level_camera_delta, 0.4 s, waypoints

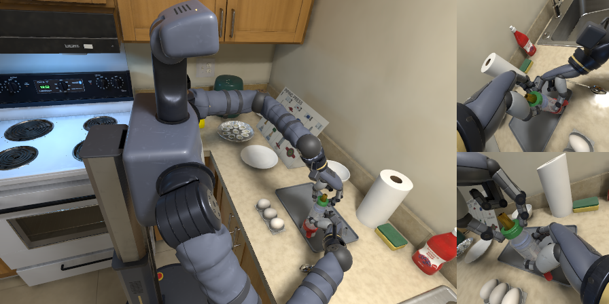R 383 698 563, -36 47 81, 91 1 40, 39, tips 15 20 124, 24 74 125, 7 75 125, -10 43 56, -22 42 51. L 380 613 565, -1 100 0, -98 -1 22, 31, tips 16 -25 124, 24 -69 125, 5 -71 125, -10 -41 57, -21 -41 52. Base. Camera 1719, 5 61 79, 100 -9 0

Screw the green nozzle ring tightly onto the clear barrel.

R500500500500500500485t502525494i499487497m500487496r500500500l500500500 L501501500499549500485t501475492i498513497m500513496r499498498l500500500 B500500500
